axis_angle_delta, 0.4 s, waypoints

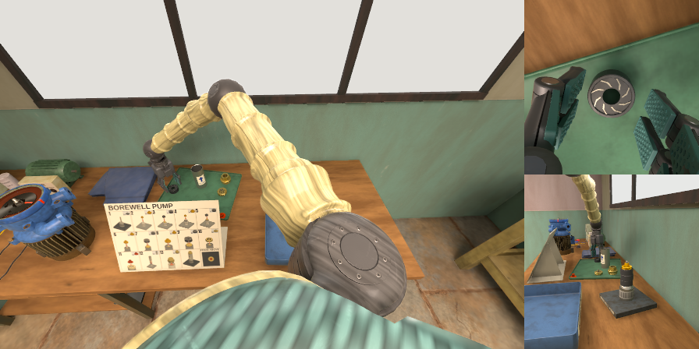R 890 -381 56, 0 0 -100, -12 -99 0, 61. Base. Head -55 45. Camera 96 -67 848, 40 -58 -71, -82 -57 0

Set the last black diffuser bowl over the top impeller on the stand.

position: -0.1 0.1 -2.1; rotation: 0.69 -0.16 0.71 0.8
base: 0.0 0.0 0.0
head: 0.9 -0.2
